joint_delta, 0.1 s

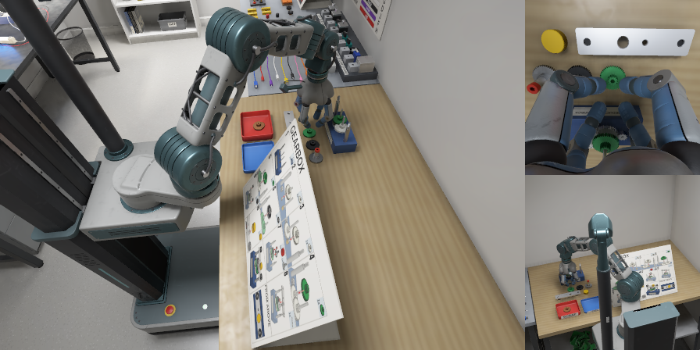R joints 17 -56 35 85 1 60 -7, 566 228 915, 0 0 -100, 71 71 0, 31, tips 0 -25 157, 25 0 157, 0 25 157, -25 0 157. Torso joints 580. Base. Camera 372 -467 1553, 1 61 -80, 99 -9 -5

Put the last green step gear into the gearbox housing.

R521474525504496470509501t500500500i500500500m500500500r500500500 B500500500
